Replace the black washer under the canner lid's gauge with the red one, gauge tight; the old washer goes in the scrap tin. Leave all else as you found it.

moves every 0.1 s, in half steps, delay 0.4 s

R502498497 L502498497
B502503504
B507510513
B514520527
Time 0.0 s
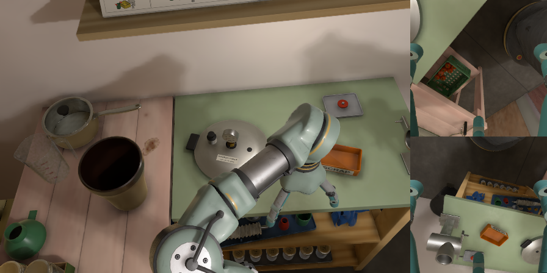C555 R617668322500600500404500526142t500418647i571541647m429541647e682625301 L534681337500600500597500474142t500582647i571459647m429459647e483625287

B522530541
B528540554
B533548564
B536554571
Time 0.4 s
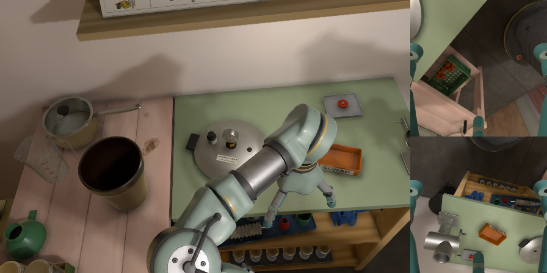C555 R613667325499600500403499523142t500418647i571541647m429541647e677625307 L529680336500600500597501477142t500582647i571459647m429459647e479625287

L496496495 B538558576
B539560579
B538559578
B537556575
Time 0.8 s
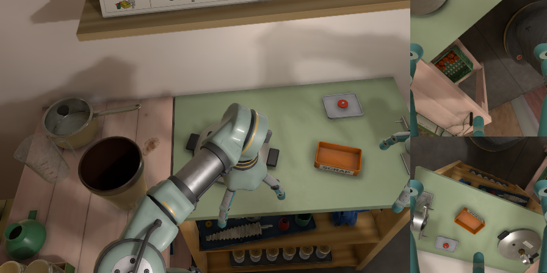C555 R586668340500600499400500509142t500418647i571541647m429541647e657625326 L501681340500600500600500491142t500582647i571459647m429459647e463625283

B534552568
B530545560
R507496497 B525537549
B519527537
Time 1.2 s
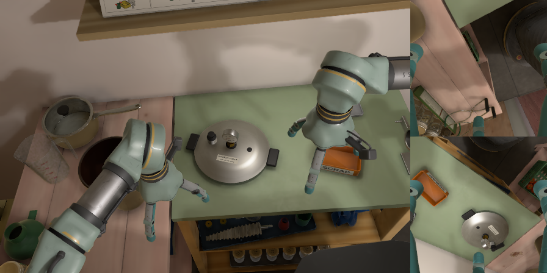C555 R542668353500600499401500488142t500418647i571541647m429541647e616625355 L459681335500600500599500513142t500582647i571459647m429459647e435626271

L509494496 B512516523
hold
hold
hold
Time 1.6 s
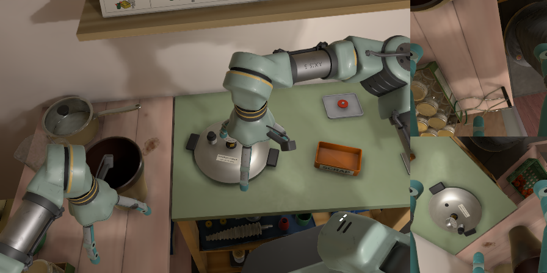C555 R509668357501600500404500472142t500418647i571541647m429541647e579625371 L430681325501600500596499528142t500582647i571459647m429459647e415625258

hold
hold
hold
hold
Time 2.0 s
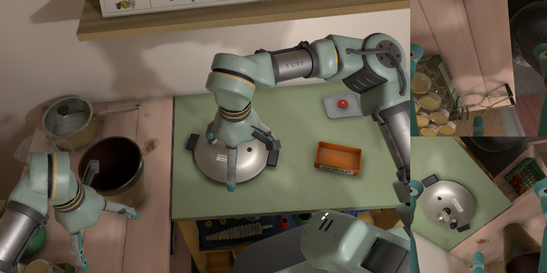C555 R505667357500600500405500469142t500418647i571541647m429541647e571625374 L427681323500600500595500531142t500582647i571459647m429459647e411625254

hold
hold
hold
hold
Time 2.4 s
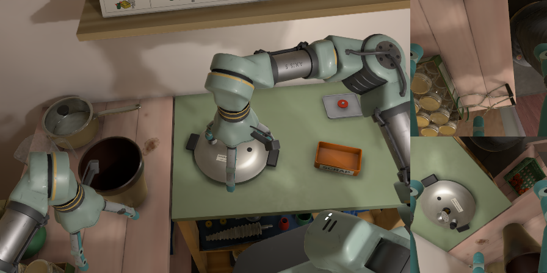C555 R504668357501600500405500469142t500418647i571541647m429541647e570625374 L426681323500600500595500531142t500582647i571459647m429459647e411625254

hold
hold
hold
L500496496
